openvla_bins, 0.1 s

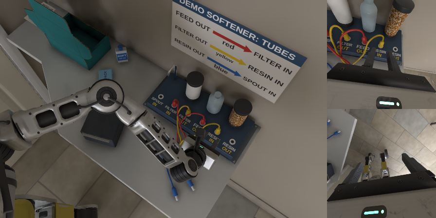R -40 407 620, 0 44 90, 16 89 -44, 110. L 157 100 967, 49 -31 82, 81 52 -28, 32. Base. Camera 1005, 0 -44 -90

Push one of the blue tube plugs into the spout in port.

128 128 128 128 128 128 255 122 133 126 110 128 125 75 128 128 128
